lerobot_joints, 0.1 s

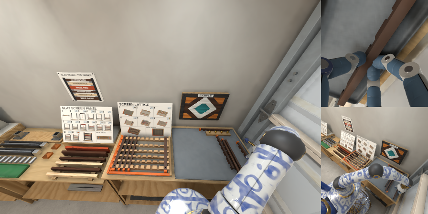R joints 50 52 -4 75 3 53 35, 412 -448 31, 0 0 -100, 1 -100 0, 5, tips 0 -21 146, 5 2 146, -5 1 146. Torso joints 509. Base. Camera 27 154 748, 80 3 -60, 4 -100 0
{"j1.pos": 49.6, "j2.pos": 52.1, "j3.pos": -3.6, "j4.pos": 74.8, "j5.pos": 3.4, "j6.pos": 53.1, "j7.pos": 35.4, "grip.pos": 3, "thumb_x.pos": 0.0, "thumb_y.pos": -20.7, "thumb_z.pos": 145.5, "index_x.pos": 5.3, "index_y.pos": 1.6, "index_z.pos": 146.0, "middle_x.pos": -4.7, "middle_y.pos": 1.5, "middle_z.pos": 146.1, "t1.pos": 508.9, "forward.pos": 0.0, "left.pos": 0.0, "turn_left.pos": 0.0}

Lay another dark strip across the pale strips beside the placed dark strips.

{"j1.pos": 49.6, "j2.pos": 51.0, "j3.pos": -3.6, "j4.pos": 74.6, "j5.pos": 3.3, "j6.pos": 54.4, "j7.pos": 34.9, "grip.pos": 13, "thumb_x.pos": 0.0, "thumb_y.pos": -0.6, "thumb_z.pos": 135.4, "index_x.pos": -21.6, "index_y.pos": -12.3, "index_z.pos": 123.2, "middle_x.pos": 22.2, "middle_y.pos": -12.6, "middle_z.pos": 123.1, "t1.pos": 509.0, "forward.pos": 0.0, "left.pos": -0.1, "turn_left.pos": 0.0}
